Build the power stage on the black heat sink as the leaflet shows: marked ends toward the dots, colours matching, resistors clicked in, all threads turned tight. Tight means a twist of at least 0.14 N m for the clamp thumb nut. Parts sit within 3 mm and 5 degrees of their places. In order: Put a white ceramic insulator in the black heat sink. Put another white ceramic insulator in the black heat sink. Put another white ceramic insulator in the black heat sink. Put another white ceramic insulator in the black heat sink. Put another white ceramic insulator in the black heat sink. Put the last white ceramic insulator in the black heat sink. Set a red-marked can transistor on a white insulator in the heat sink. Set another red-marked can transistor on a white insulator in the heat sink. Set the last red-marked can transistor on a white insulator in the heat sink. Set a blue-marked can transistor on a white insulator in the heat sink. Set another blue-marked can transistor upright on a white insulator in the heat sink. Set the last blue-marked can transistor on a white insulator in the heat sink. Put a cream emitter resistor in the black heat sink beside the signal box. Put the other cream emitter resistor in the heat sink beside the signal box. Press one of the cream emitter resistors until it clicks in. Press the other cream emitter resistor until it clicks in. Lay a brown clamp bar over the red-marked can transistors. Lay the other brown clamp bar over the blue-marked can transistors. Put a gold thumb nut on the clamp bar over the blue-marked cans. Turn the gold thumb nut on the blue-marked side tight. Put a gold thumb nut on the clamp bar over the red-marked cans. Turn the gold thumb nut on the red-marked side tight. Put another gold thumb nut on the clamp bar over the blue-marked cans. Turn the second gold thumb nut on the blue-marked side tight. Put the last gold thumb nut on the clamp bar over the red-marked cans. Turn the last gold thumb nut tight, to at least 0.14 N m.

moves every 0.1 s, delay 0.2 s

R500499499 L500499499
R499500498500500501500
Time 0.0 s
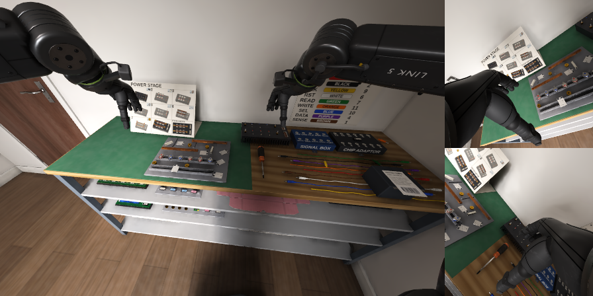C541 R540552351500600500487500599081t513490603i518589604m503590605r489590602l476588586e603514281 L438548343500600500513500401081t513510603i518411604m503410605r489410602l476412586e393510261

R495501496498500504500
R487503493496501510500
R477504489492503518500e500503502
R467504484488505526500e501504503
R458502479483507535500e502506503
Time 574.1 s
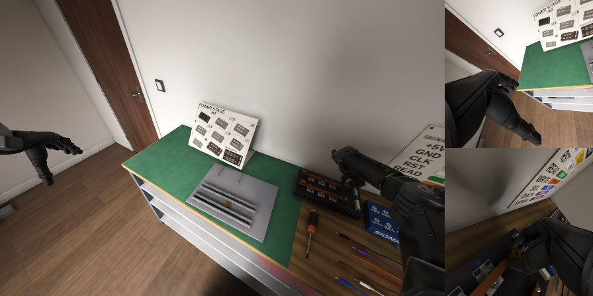C541 R645644354500600500595500469013t510524604i520550606m506551605r492536547l482535543e604574292 L406563311500600500513500401081t513510603i518411604m503410605r489410602l476412586e370543227

hold
hold
R498498500500499500500t502508498i499495498m499495498
R498498500500496500500t500502500i500499500m500499500
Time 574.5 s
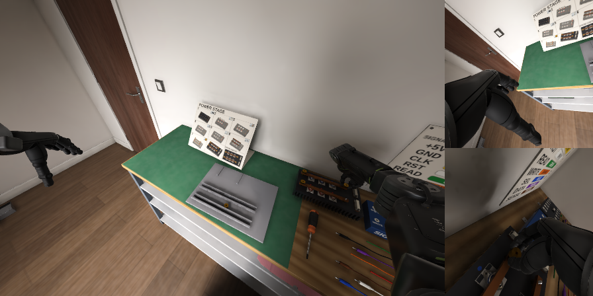C540 R645644354501600500593499463013t513525604i520550606m506552605r492536547l482535543e603574293 L406563311500600500513500401081t513510603i518411604m503410605r489410602l476412586e370543227

R498498500500485500500t499499500i500501500m500501500
R499498499500472500500t499498500i500501500
R499499499500455501500t499497500i500502500m500501500
R500499498500442501500t500497500i500502500m500501500
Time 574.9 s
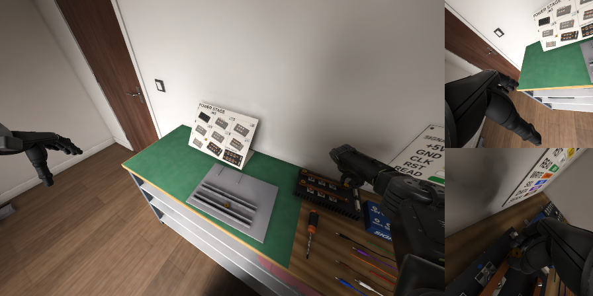C541 R645644354501600500597499477016t512524604i521552606m506554606r492536547l482535543e607573289 L406563311500600499513499401081t513510603i518411604m503410605r489410602l476412586e370543226

R499499498500433501500t500496500i500507500m500504499r500500501l500500501
R499499497500430500500t500498500i499506499r500498503l500500503
R499499497500433500500r500499505l500499503
R499499497500437501500i499501500m500501500r500499503l501498504
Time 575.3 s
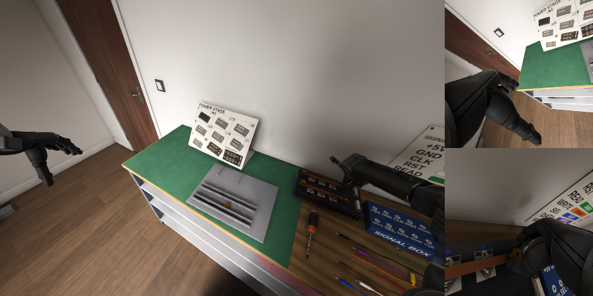C541 R645644354500600500588500547024t512520604i521557606m506557605r492535548l482535544e619568274 L406563311500600500513500401081t513510603i518411604m503410605r489410602l476412586e370543227

R500498498501444501500r500500502l500499503
R502497499502451500500r500500502
R503497500502456500500
R503497501502458500500l500500501
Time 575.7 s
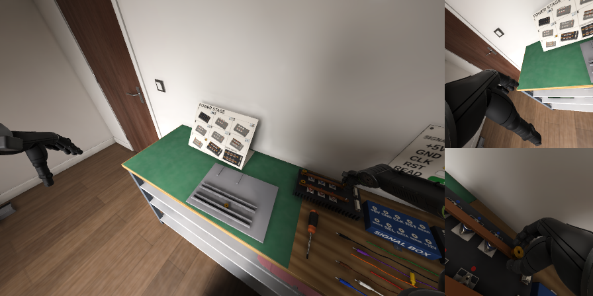C540 R644644353499600498539502592026t512520604i520558606m506558605r492534552l482534548e622565267 L406563311500600500513500401081t513510603i518411604m503410605r489410602l476412586e370543227

R502497501502454500500r500500503l501499502
R501498501502448500500
R499499500502454501500
R497499499502470501500
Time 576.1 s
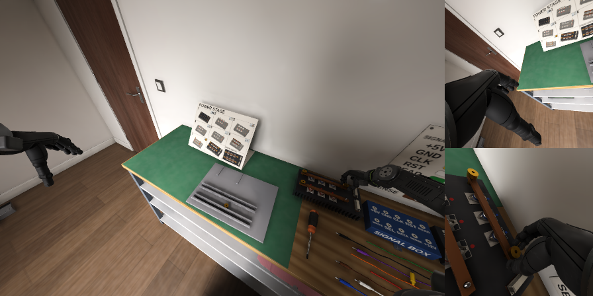C540 R645644354500600498487502599026t512520604i520558606m506558605r492534555l482533550e619570271 L406563311500600500513500401081t513510603i518411604m503410605r489410602l476412586e370543227

hold
R498499498501495500500
hold
hold
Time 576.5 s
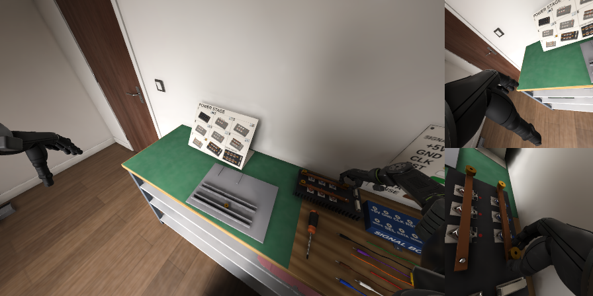C541 R645644353499600500462500593026t512520604i520558606m506558605r492534556l482533550e615575277 L406563311500600500513500401081t513510603i518411604m503410605r489410602l476412586e370543226

hold
Rt501503500i500496500m500498500
Rt501505500i500494500m500495500
Rt500505500i500494500
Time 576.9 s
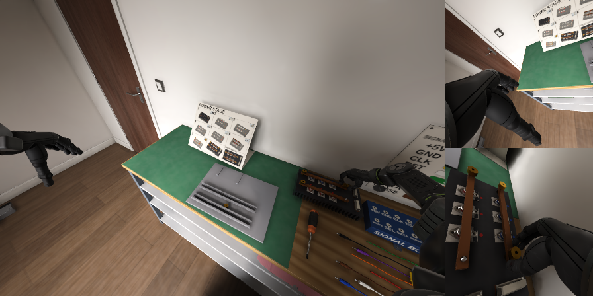C541 R645644354499600500462499592025t512521604i520557606m506558605r492534556l482533550e615575278 L406563311500600500513500401081t513510603i518411604m503410605r489410602l476412586e370543227

Rt500504500i500494500m500495500
Rt500499500i500494500m500495500
Ri500498499m500495500
Rt500505498i500497498m500499499
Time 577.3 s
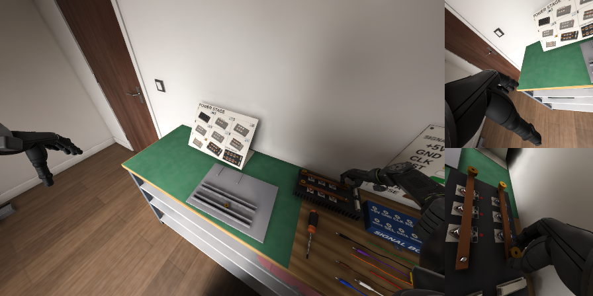C541 R645644354499600500462499592016t513523605i520552606m506553605r492534556l482533550e615575278 L406563311500600500513500401081t513510603i518411604m503410605r489410602l476412586e370543227

Rt501512497i499495498m500498498r500500498l500500498
Rt501515496i499494498m499497498
Rm499496498r500500497
R500498499500503500500i499493498l501500498
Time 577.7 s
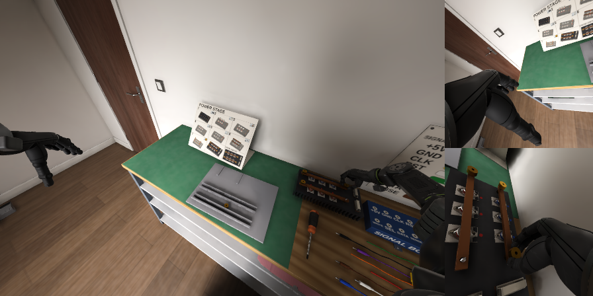C541 R645644353499600500462500592014t513525604i520551605m506552605r492534554l482533549e615575278 L406563311500600500513500401081t513510603i518411604m503410605r489410602l476412586e370543227

R500498500500519499500m500495498r500500498
R501499499499537499500r499500498l501500498
R499499498500547500500t501514496r499500498l500500498
R499499498501547500500i498492497r500500498l500500498
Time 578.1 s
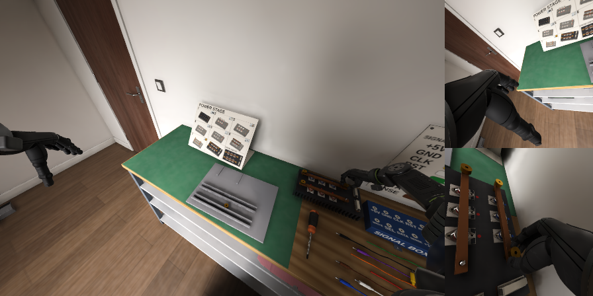C541 R645644354500600499479501598013t513525604i521551606m505551604r492534552l483533547e619572272 L406563311500600500513499401081t513510603i518411604m503410605r489410602l476412586e370543227

R498499499502544500500r500500498l500500498
R498499500502543501500t502512496m500495498r500501498
R499499500502546500500
R499498500502550500500
